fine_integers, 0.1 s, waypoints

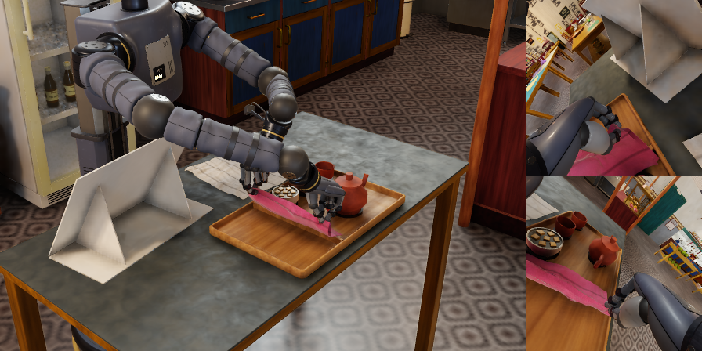R 672 -202 893, 5 3 -100, 42 90 5, 0, tips 13 44 123, 24 49 125, 6 56 123, -10 43 56, -22 42 51. L 464 -137 895, 1 4 -100, 29 96 4, 0, tips 16 -44 121, 23 -57 124, 5 -55 124, -10 -43 56, -22 -42 51. Base. Camera 1073 -1495 1710, -35 81 -46, 92 40 0
67155,-20231,89325,6731,30249,700,0,1286,4369,12259,2411,4866,12522,577,5636,12327,-992,4312,5563,-2182,4203,5063,46413,-13730,89528,4582,30991,604,0,1577,-4432,12114,2261,-5689,12395,542,-5489,12377,-993,-4309,5577,-2206,-4210,5072,0,0,0

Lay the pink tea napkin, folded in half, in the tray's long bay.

65826,-22682,87358,7763,30139,331,0,1702,5503,11830,2113,3907,12068,535,5389,12184,-1005,4339,5551,-2142,4203,5056,45950,-15887,87660,5517,30822,359,46,1629,-5057,11883,2202,-5298,12257,535,-5001,12154,-997,-4293,5610,-2143,-4102,5224,-1,0,0
